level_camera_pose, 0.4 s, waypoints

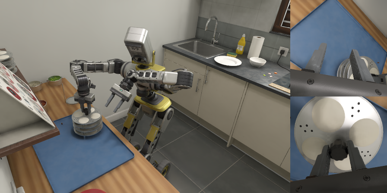R -336 772 1076, 0 100 0, 97 0 -24, 32. L -162 660 956, -52 67 -52, -84 -31 44, 46. Base. Camera 931, 2 52 85, 100 -3 0
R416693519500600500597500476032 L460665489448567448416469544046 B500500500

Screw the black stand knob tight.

R416694519500600500535500407023
